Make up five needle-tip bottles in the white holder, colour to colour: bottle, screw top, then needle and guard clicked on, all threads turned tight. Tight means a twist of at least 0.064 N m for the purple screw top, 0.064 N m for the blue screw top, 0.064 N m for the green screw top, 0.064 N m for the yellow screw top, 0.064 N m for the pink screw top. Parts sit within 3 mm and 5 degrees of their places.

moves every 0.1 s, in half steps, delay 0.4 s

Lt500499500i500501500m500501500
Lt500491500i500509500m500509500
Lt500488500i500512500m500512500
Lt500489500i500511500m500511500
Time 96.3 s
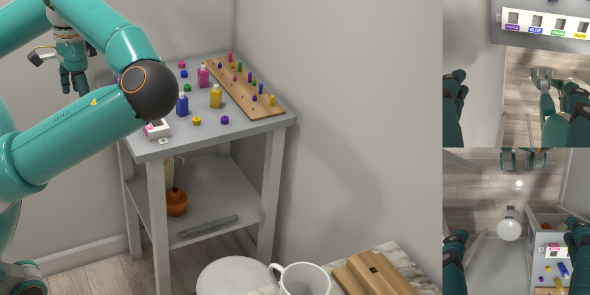C537 R432652486501600500453501588126t500425646i512574647m488574647e476609428 L411650594500600501546501411126t500575645i512426647m488426647e423609522

Lt500491500i500511500m500511500
Lt500493500i500511500m500511500
Lt500494500i500511500m500511500
Lt500494500i500511500m500511500
Lt500494500i500511500m500511500
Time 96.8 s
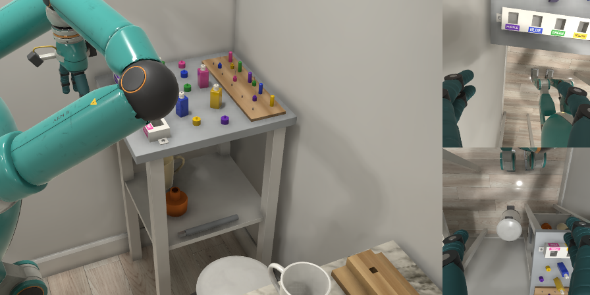C537 R432652486501600500453501588126t500425646i512574647m488574647e476609428 L411650594500600501546501411110t500564646i512437647m488437647e423609522

Lt500493500i500511500m500511500
Lt500492500i500511500m500511500
Lt500491500i500512500m500512500
Lt500491500i500512500m500512500
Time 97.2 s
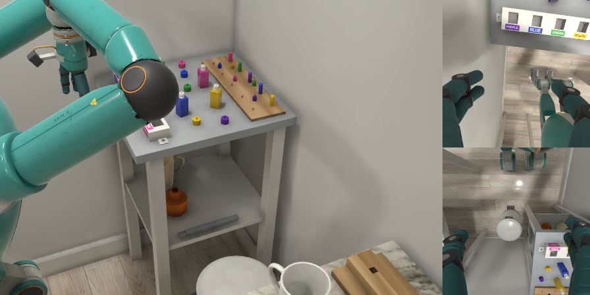C537 R432652486501600500453501588126t500425646i512574647m488574647e476609428 L411650594500600501546501411090t500556646i512449647m488449647e423609522

Lt500491500i500505500m500505500
Lt500491500i500505500m500505500
Lt500489500
Lt500496499i500506499m500506499
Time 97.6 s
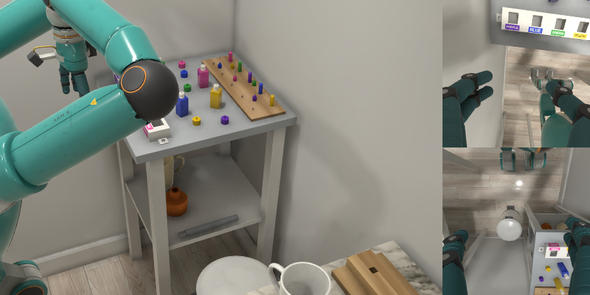C537 R432652486501600500453501588126t500425646i512574647m488574647e476609428 L411650594500600501546501411065t500546646i512464647m488464647e423609522

Lt500484496i500514497m500514497
Lt500497499i500502499m500502499
Lt500486497i500507498m500507498
Lt500503501i500493501m500493501
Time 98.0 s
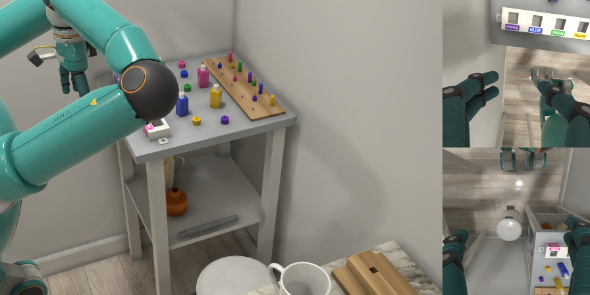C537 R432652486501600500453501588126t500425646i512574647m488574647e476609428 L411650594500600501546501411050t500537646i512469647m488469647e423609522

Lt500503501
hold
hold
B501500496
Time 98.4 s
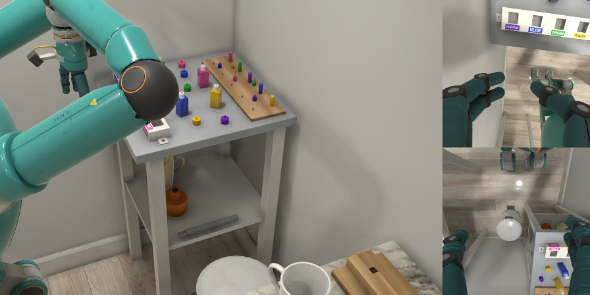C537 R432652486501600500453501588126t500425646i512574647m488574647e476609428 L411650594500600501546501411034t500527644i512477645m488477645e423609522

B504500485
B508500470
B512500456
B515501444
